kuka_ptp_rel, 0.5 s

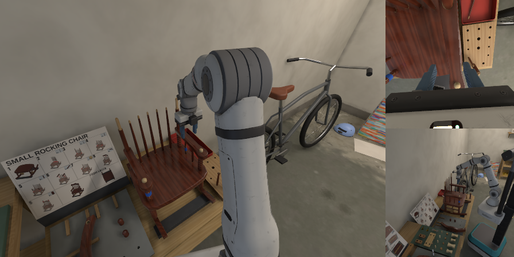R joints -3 24 99 0 56 -18, 588 30 391, 1 1 -100, 36 -93 0, 52. Torso joints 485. Base. Camera 6 132 907, 75 -16 -64, -20 -98 0

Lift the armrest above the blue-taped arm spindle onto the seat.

PTP_REL {A1 1.17, A2 3.41, A3 3.94, A4 0.22, A5 -7.45, A6 -2.79}
